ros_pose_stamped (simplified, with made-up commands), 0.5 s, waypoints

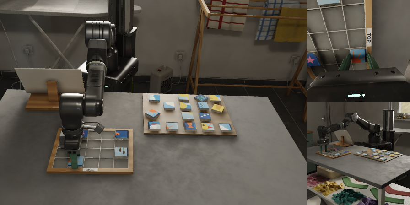R 777 239 28, 0 0 -100, 93 38 0, 47. Base. Camera 1543 731 862, -80 -24 -55, -32 94 6
pose: {position: {x: 0.7772, y: 0.2391, z: 0.0278}, orientation: {x: 0.559, y: 0.829, z: 0.002, w: 0.000}}
gripper: {position: 0.0474}
base: {forward: 0.0000, left: 0.0000, turn_left: 0.000}

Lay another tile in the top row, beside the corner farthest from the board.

pose: {position: {x: 0.7770, y: 0.2393, z: 0.0260}, orientation: {x: 0.560, y: 0.829, z: -0.001, w: 0.002}}
gripper: {position: 0.0624}
base: {forward: 0.0005, left: 0.0006, turn_left: 0.000}
